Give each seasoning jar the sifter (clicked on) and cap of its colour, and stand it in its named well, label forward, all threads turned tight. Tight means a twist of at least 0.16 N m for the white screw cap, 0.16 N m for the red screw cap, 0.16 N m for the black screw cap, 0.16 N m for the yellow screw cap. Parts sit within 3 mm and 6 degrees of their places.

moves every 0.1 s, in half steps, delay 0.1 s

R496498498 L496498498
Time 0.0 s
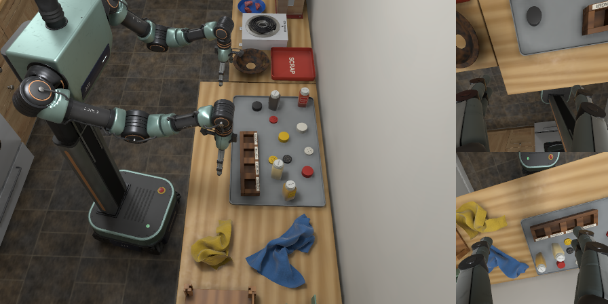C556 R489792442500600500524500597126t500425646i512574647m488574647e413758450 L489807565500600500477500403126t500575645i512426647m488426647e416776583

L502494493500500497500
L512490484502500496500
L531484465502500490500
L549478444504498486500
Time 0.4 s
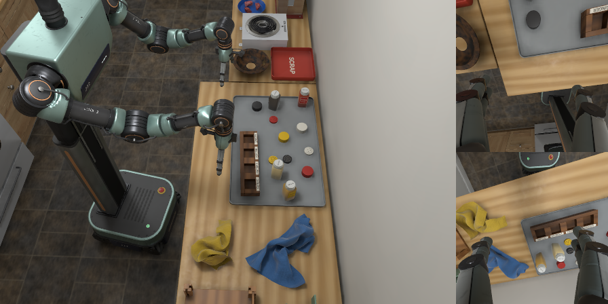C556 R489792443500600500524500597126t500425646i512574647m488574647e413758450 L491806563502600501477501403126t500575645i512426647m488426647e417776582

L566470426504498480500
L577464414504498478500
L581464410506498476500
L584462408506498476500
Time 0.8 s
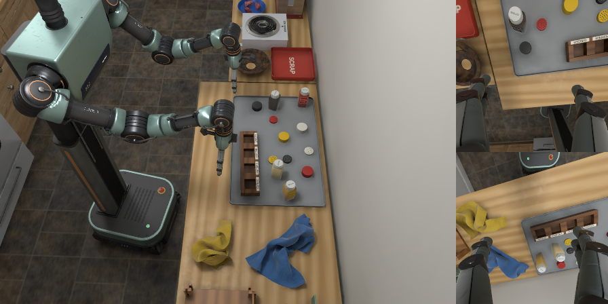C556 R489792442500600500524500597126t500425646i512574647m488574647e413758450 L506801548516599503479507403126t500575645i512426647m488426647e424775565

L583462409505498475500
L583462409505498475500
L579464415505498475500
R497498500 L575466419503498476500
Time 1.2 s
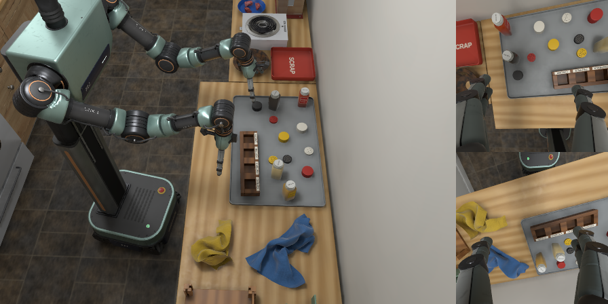C556 R489792442500600500524500597126t500425646i512574647m488574647e413758450 L524793529531595507482514403126t500575645i512426647m488426647e432768545

L567470428503498479500
L556476440503498482500
L544480451502498485500
L534482460502498487500
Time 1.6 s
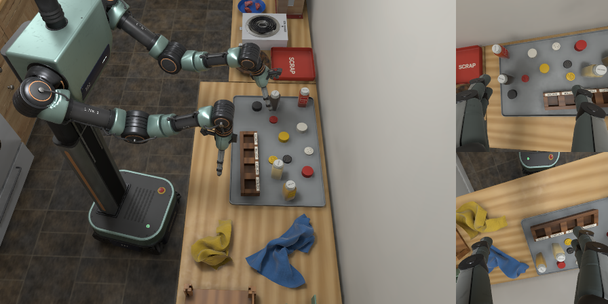C556 R489792442500600500524500597126t500425646i512574647m488574647e413758450 L538788515544589510485518403126t500575645i512426647m488426647e438758533

L524486473501500492500
L515490484499500493500
L506494492
hold
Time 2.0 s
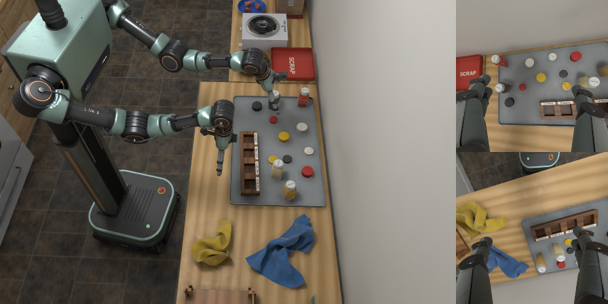C556 R489792442500600500524500597126t500425646i512574647m488574647e413758450 L544786510549587511487520403126t500575645i512426647m488426647e441751529

hold
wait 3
L494496502
hold
hold
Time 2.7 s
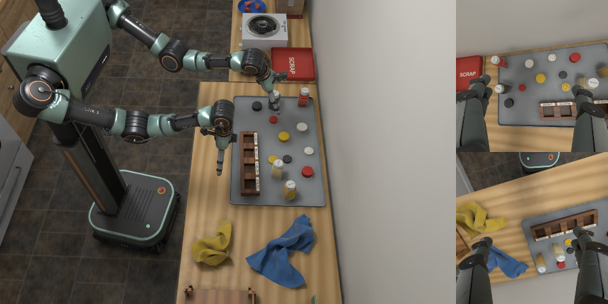C556 R489792442500600500524500597126t500425646i512574647m488574647e413758450 L544785510549586511487520403126t500575645i512426647m488426647e441751529

hold
hold
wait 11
L487502509t500492500i500509500m500509500
L476510521500498503500t500488500i500512500m500512500
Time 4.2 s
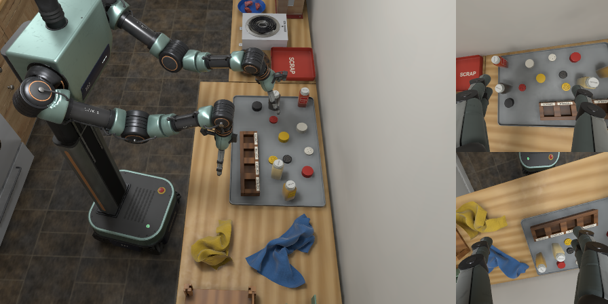C556 R489792442500600500524500597126t500425646i512574647m488574647e413758450 L544785510549586511487520403126t500575646i512426647m488426647e441752529

L458522540497496508500t500489500i500511500m500511500
L444532557495496512500t500491500i500511500m500511500
L429542573493494517500t500493500i500511500m500511500
L421546583492492518500t500494500i500511500m500511500
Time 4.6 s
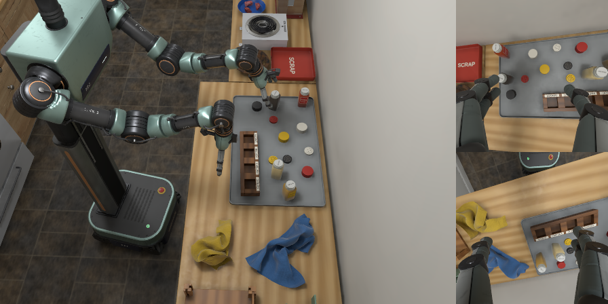C556 R489792442500600500524500597126t500425646i512574647m488574647e413758450 L535791519543590510488516402102t500561646i512442647m488442647e437760533

L419548584492490521500t500494500i500511500m500511500
L419548584491490524500t500494500i500511497m500511497
L419548584491488526500t500493500i500511493m500511493
L419548584491488526500t500492500i500512487m500512487
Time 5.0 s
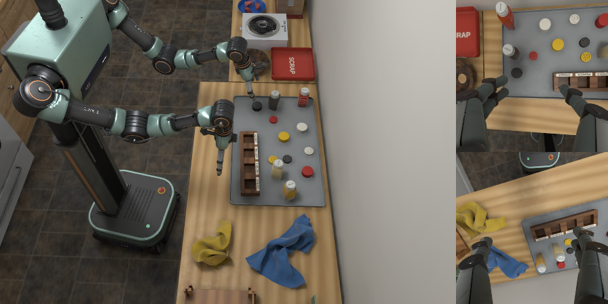C556 R489792442500600500524500597126t500425646i512574647m488574647e413758450 L518801536529596506493509401080t500554646i512456645m488456645e429772547

L421548583493488525500t500491498i500510487m500510487
L421548583494490524500t500491494i500504493m500504493
L421546580493490522500t500491491i500502496m500502496
L423544578494490521500t500490488i500501498m500501498
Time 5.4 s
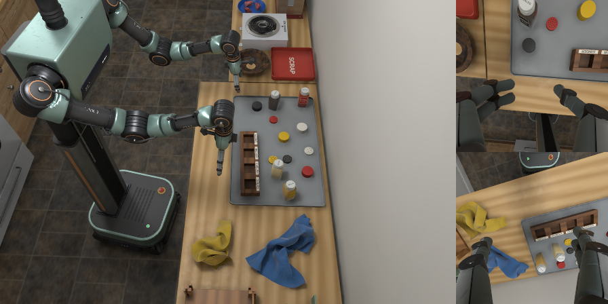C556 R489792442500600500524500597126t500425646i512574647m488574647e413758450 L501812553512599503500503400058t500542643i512467633m488467633e421778565

L435536565496492517500t500496493
L448530550496496511500t500498495
L464520534498498507500t500498496
L477510520t500497499i500501499m500501499
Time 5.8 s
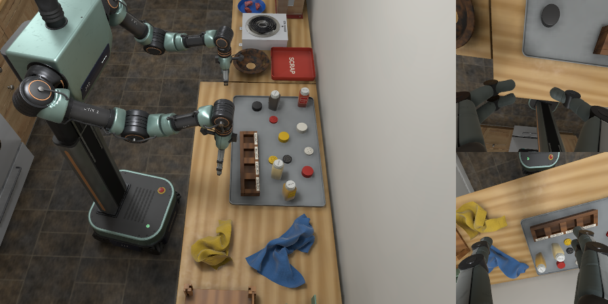C556 R489792443500600500524500597126t500425646i512574647m488574647e413758450 L489820566501600500505500400050t500536633i512468631m488468631e413778582

L488502508t500494501i500505498m500505498
Lt500499499i500499500m500499500
L497498500
Li500497501m500497501
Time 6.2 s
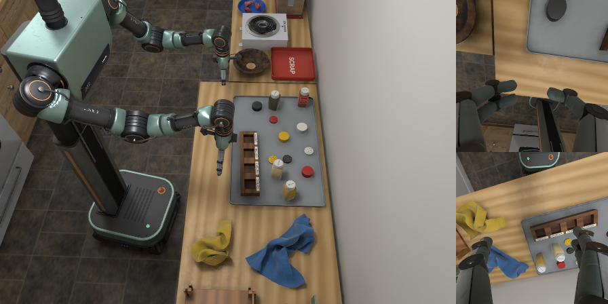C556 R489792442500600500524500597126t500425646i512574647m488574647e413758450 L487821568500600500505500400044t500531631i512470630m488470630e410778585

hold
B501500494
B503501485
B506501473
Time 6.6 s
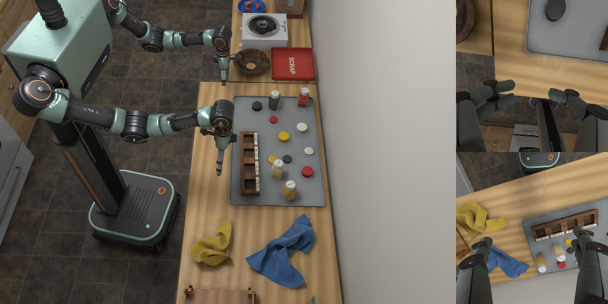C556 R489792441500600500525500597126t500425646i512574647m488574647e413758449 L488821567500600500504500400047t500533630i512468631m488468631e411778585

B509502462
B511502452
B514503442
B515503435
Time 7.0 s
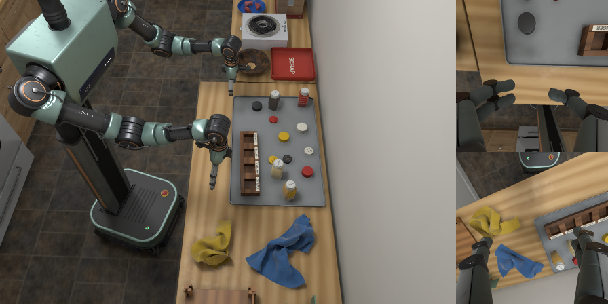C556 R484792425500600500536500593126t500425646i512574647m488574647e411758442 L498821550500600500492500400047t500533630i512468631m488468631e422778578

B517503427
B517502424
B518502419
B518503418
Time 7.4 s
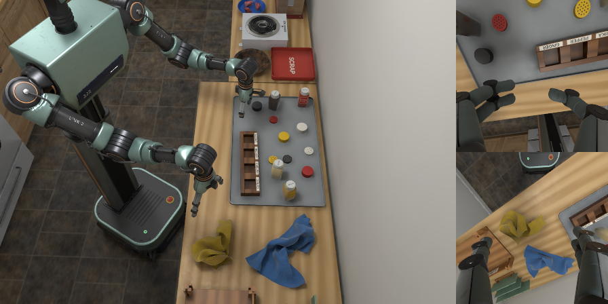C556 R472792397500600500555500584126t500425646i512574647m488574647e404758430 L512821516500600500471500404047t500533630i512468631m488468631e443778560

B519503416
B519503420
L496498501500498500500 B518503422
B517503425
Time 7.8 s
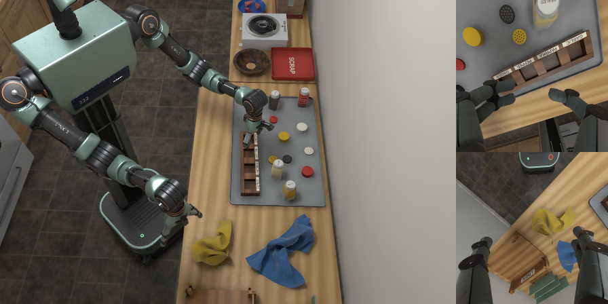C556 R451792369500600500573500568126t500425646i512574647m488574647e393758417 L518821476500600500450500414047t500533630i512468631m488468631e461778535

L497496500500500500500 B515503433
B513502441
B511502449
L495498504 B509502458
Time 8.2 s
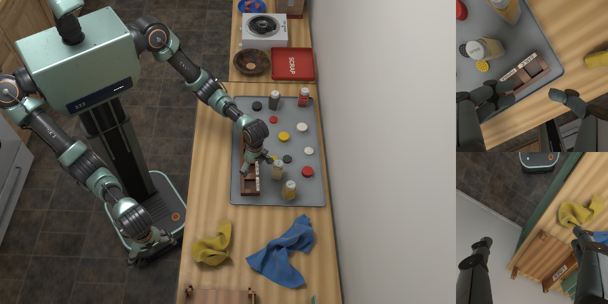C556 R430792351500600500585500553126t500425646i512574647m488574647e381758409 L516821443500600500435500424047t500533630i512468631m488468631e472778511

B507502469
B505501480
hold
hold
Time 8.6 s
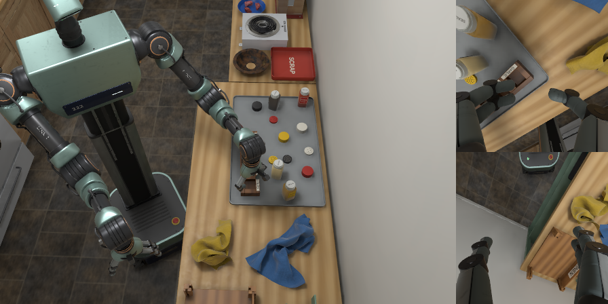C556 R420792344500600500589500546126t500425646i512574647m488574647e375758406 L513821429500600500429500430047t500533630i512468631m488468631e475778499

hold
hold
hold
hold
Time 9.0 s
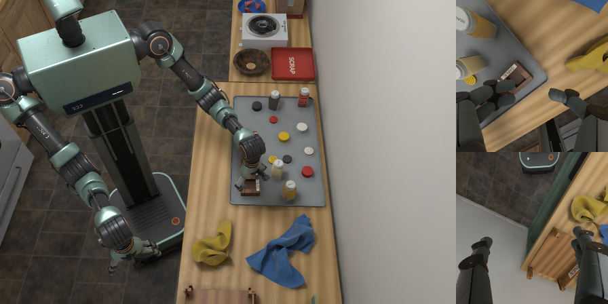C556 R420792345500600500589500546126t500425646i512574647m488574647e375758406 L513821430500600500429500430047t500533630i512468631m488468631e475778498

hold
L499502511
L500508527500498500500
L504520550500496500500
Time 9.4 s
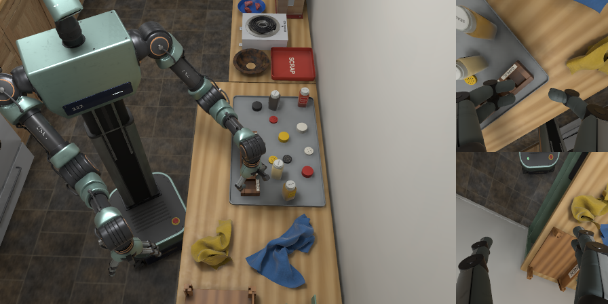C556 R420792344500600500589500546126t500425646i512574647m488574647e375758406 L513822431500600500429500430047t500533630i512468631m488468631e475778499

L508530570500494500500
L517540589500492500500
L526548602500490500500
L537552603500488500500
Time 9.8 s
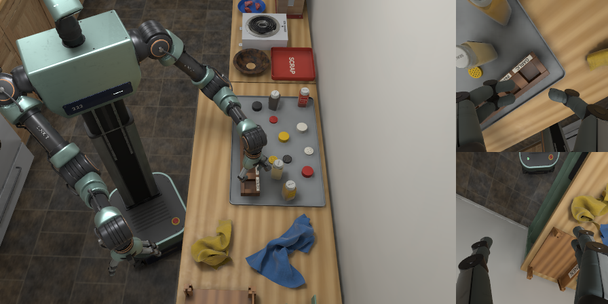C556 R420792345500600500589500546126t500425646i512574647m488574647e375758406 L516829446500600500432500427047t500533630i512468631m488468631e478775514

L546552598500486500500
L556552592500486500500
L563548581499488498500
L565544571499490498500
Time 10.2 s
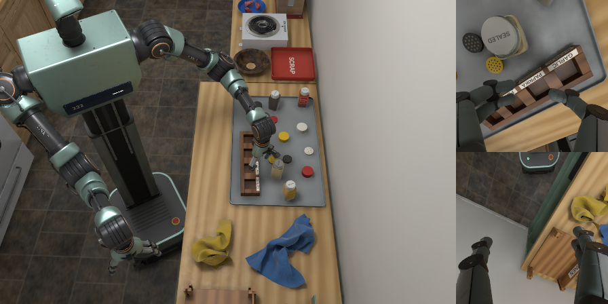C556 R420792345500600500589500546126t500425646i512574647m488574647e375758406 L527840465499600500439500420047t500533630i512468631m488468631e484766530

L560538559499492498500
L548530546502494499500
L537522534502496499500
L524514521
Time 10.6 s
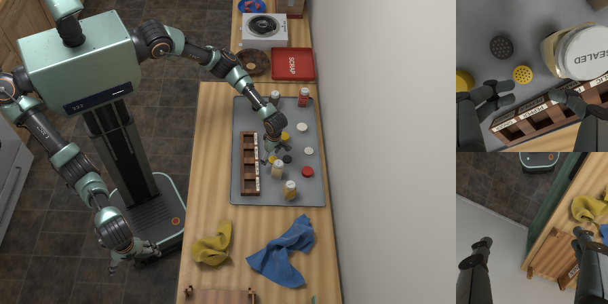C556 R420792345500600500589500546126t500425646i512574647m488574647e375758406 L539848477500600500444500417047t500533630i512468631m488468631e486763531

L515508514499498498500
hold
hold
L497496503
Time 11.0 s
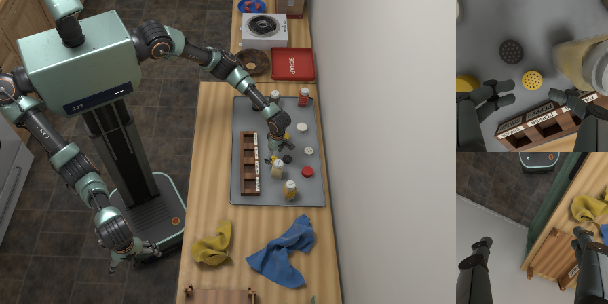C556 R420792345500600500589500546126t500425646i512574647m488574647e375758406 L542850479500600500445500417047t500533630i512468631m488468631e487763530

hold
hold
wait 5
L496496498
hold
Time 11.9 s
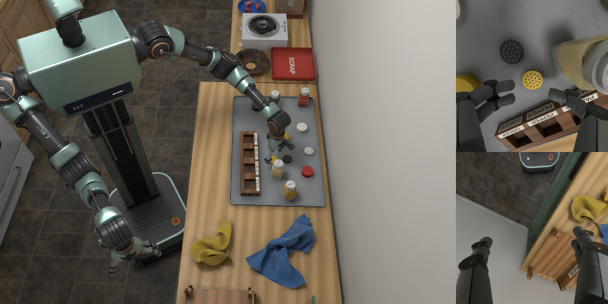C556 R420792345500600500589500546126t500425646i512574647m488574647e375758406 L542850479500600500445500417047t500533630i512468631m488468631e487763530

hold
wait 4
L497504500
L499514498
L499522498
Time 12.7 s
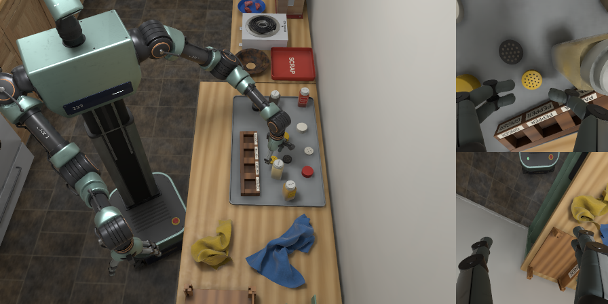C556 R420792345500600500589500546126t500425646i512574647m488574647e375758406 L542850479500600500445500417047t500533630i512468631m488468631e487763530

L498528501
L498528501
L497526500
L497516500502500499500
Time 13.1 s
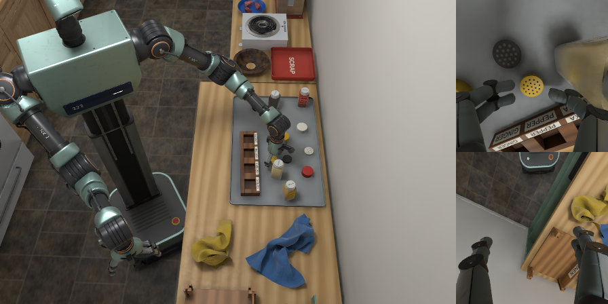C556 R420792345500600500589500546126t500425646i512574647m488574647e375758406 L542856479500600500445500417047t500533630i512468631m488468631e485767526

L496512501
hold
hold
hold
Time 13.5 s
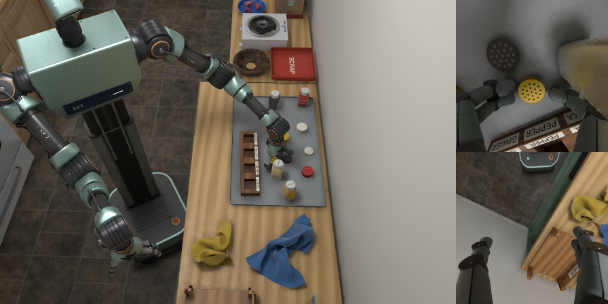C556 R420792345500600500589500546126t500425646i512574647m488574647e375758406 L542860479500600500445500417047t500533630i512468631m488468631e484768523

Lt500496500i500505500m500505500
hold
Li500505500m500505500
Lt500495500i500505500m500505500
Lt500495500i500505500m500505500
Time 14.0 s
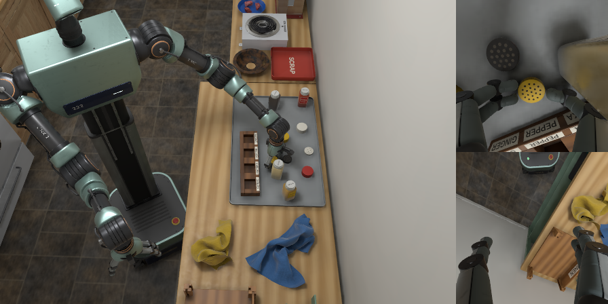C556 R420792345500600500589500546126t500425646i512574647m488574647e375758406 L542859479500600500445500417039t500529630i512473631m488473631e484768523

Li500505500m500505500
Lt500502499i500501500m500501500
Lt500499498i500502499m500502499
L498492501t500498498
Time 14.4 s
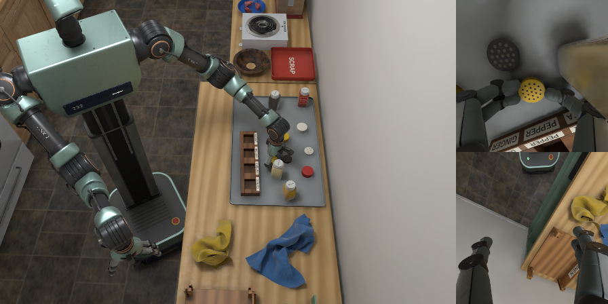C556 R420792345500600500589500546126t500425646i512574647m488574647e375758406 L542859479500600500445500417034t500527630i512476631m488476631e484768523

L498478501t500496499i500503499m500503499
L498450501
L498420501t500496499i500504499m500504499
L499400498500502500500t500495499
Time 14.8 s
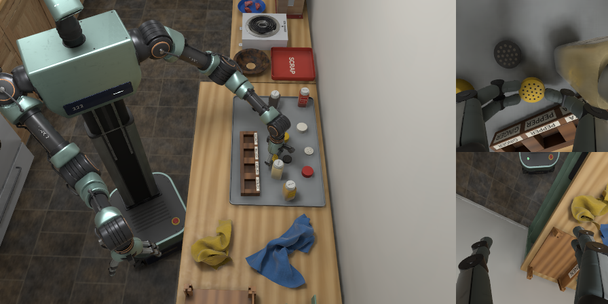C556 R420792345500600500589500546126t500425646i512574647m488574647e375758406 L542853478500600500445500417033t500526629i512477630m488476630e485766526

L499390496500504500500t500495498m500505498
L498404483498504501500t500494497i500505498m500506498
L501428465500504503500
L507456438t500493497i500506498m500507498
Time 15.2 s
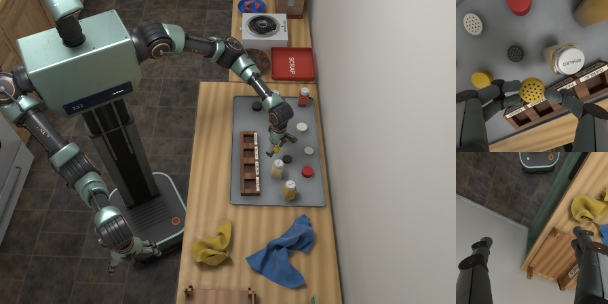C556 R420792345500600500589500546126t500425646i512574647m488574647e375758406 L542833476500600500443500418032t500526630i512477630m488476631e492753535

L512480410500504500500
L511494394500504500500t500492497m500508497
L510498387500504500500
L508498400500504500500t500490496i500507497
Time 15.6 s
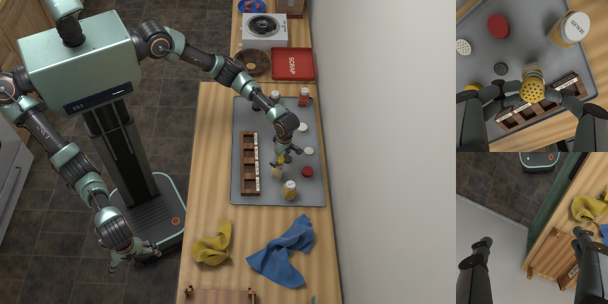C556 R420792345500600500589500546126t500425646i512574647m488574647e375758406 L545829458499600500441500419032t500526630i512477631m488476631e491762519

L505496421
L504496444500502497500
L502496463
L500498482
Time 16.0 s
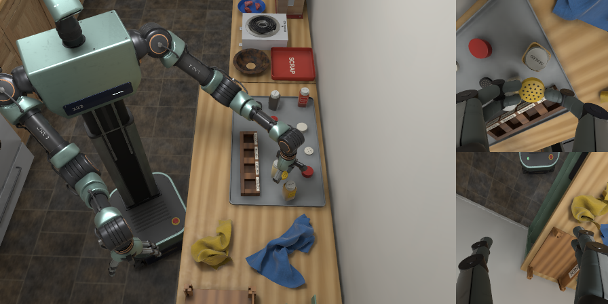C556 R420792344500600500589500546126t500425646i512574647m488574647e375758406 L547830442499600500439500421032t500526630i512477630m488476631e490766498

R497498503
hold
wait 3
Lm500509496
hold
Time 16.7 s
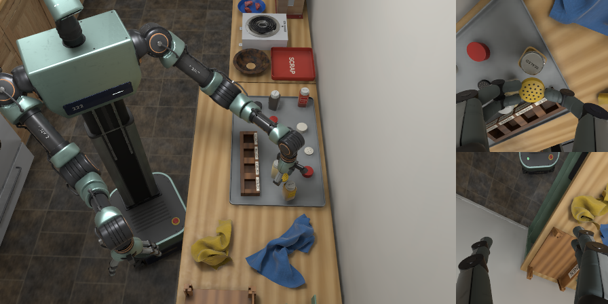C556 R420792345500600500589500546126t500425646i512574647m488574647e375758406 L547830440500600500439500421032t500526630i512477630m488476631e489766495

hold
L503496497498500501500
L509498492497500503500
L515500487495500497500
L519502486494500490500
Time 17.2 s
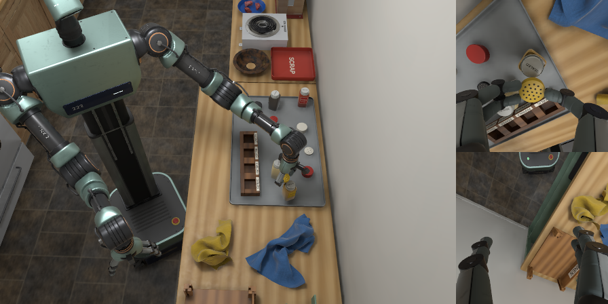C556 R420792345500600500589500546126t500425646i512574647m488574647e375758406 L549830439499600499439498421032t500526630i512477630m488476631e490765493

L519502486492500488500
L516502488492500488500
L511502491495500491500
L506502495498500494500
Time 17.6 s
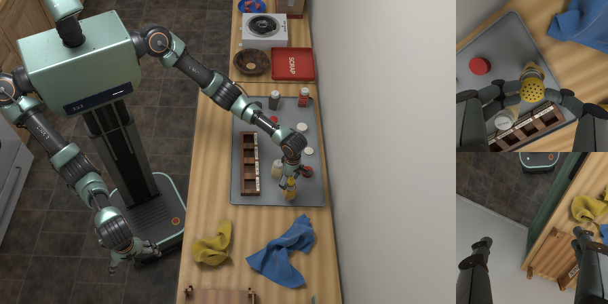C556 R420792345500600500589500546126t500425646i512574647m488574647e375758406 L554831436507600494439499421032t500526630i512477630m488476631e490765492

L502504496
L499504498
L497504500
L497504503
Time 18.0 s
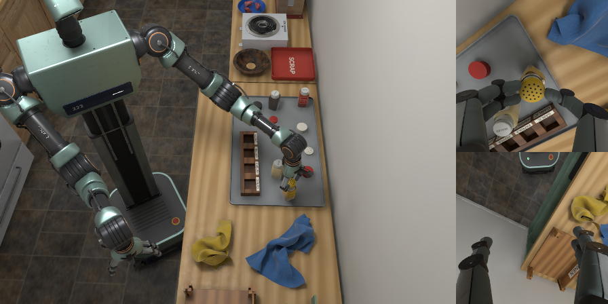C556 R420792345500600500589500546126t500425646i512574647m488574647e375758406 L555832435508599493439500421032t500526630i512477630m488476631e489765491

L498502501
L500500500
hold
L500500500503500503500
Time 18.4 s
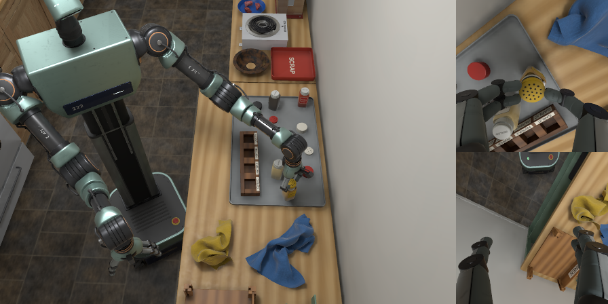C556 R420792345500600500589500546126t500425646i512574647m488574647e375758406 L555833435508599493439500421032t500526630i512477630m488476631e489765490

L500500500504500507500
L499500498505500509500
L498502501506500510500
L497502503506500510500
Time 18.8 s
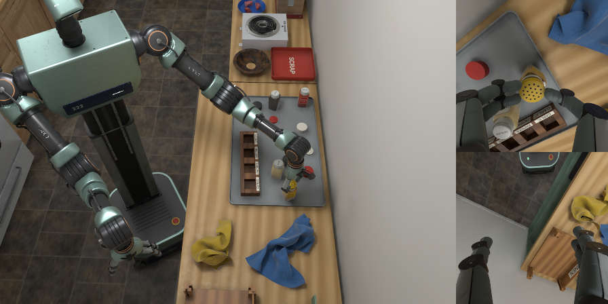C556 R420792345500600500589500546126t500425646i512574647m488574647e375758406 L556834435503600496439499421032t500526630i512477630m488476631e491762486

L496502501506500510500
L494502502505500509500
L494502502
L494502502501500502500
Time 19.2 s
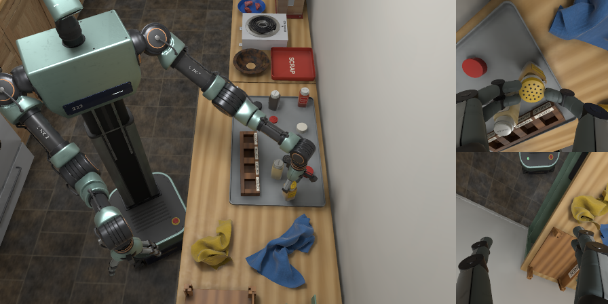C556 R420792345500600500589500546126t500425646i512574647m488574647e375758406 L555835435496600500439497421032t500526630i512477630m488476631e493756478

hold
hold
L494504502t500487494i500509497m500511495
L494510502t500480489i500515493m500517491
L494516502t500475485i500520490m500522488
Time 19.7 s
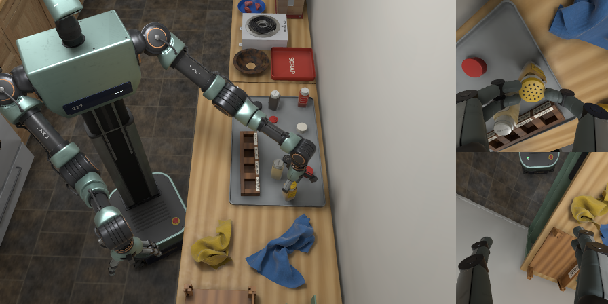C556 R420792345500600500589500546126t500425646i512574647m488574647e375758406 L555835435496600500439498421032t500526630i512477630m488476631e493754476

L495524504
L495530504t500474485
L493536504i500521490e508450458
Lm500522490e506462468
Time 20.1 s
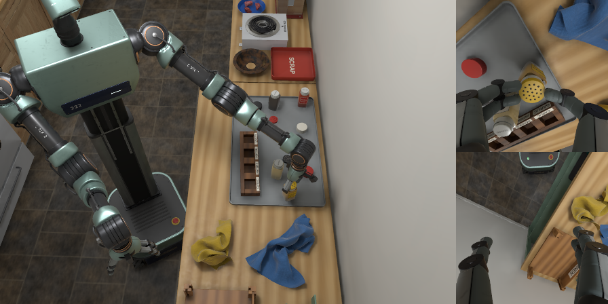C556 R419791345500600500589500546126t500425646i512574647m488574647e375758406 L556835434496600500439497421032t500526630i512477630m488476630e495750472

hold
L494526505e489540515
L494518508e483564536
L492510507e483560539
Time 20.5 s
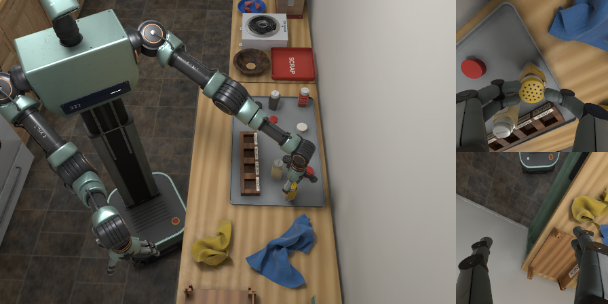C556 R419792345500600500589500546126t500425646i512574647m488574647e375758406 L556835434496600500439498421032t500526629i512477629m488476630e496745469

L492500507
L492494507
L493490504
L493488504
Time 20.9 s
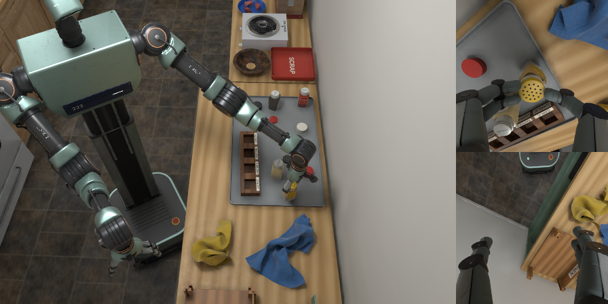C556 R420792345500600500589500546126t500425646i512574647m488574647e375758406 L556835434496600500439498421032t500526630i512477631m488476631e493754476

L494486505
Lt500474483m500522488
hold
L496496501
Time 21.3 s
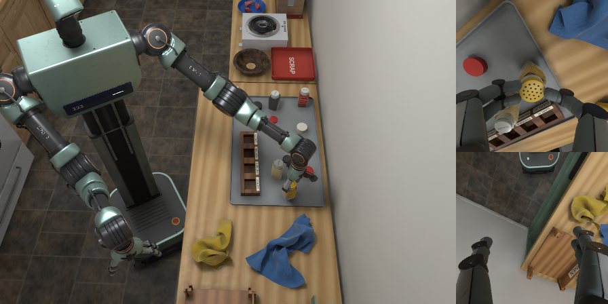C556 R420792345500600500589500546126t500425646i512574647m488574647e375758406 L555834435496600500439498421032t500526631i512478631m488477631e493756478

hold
hold
hold
hold
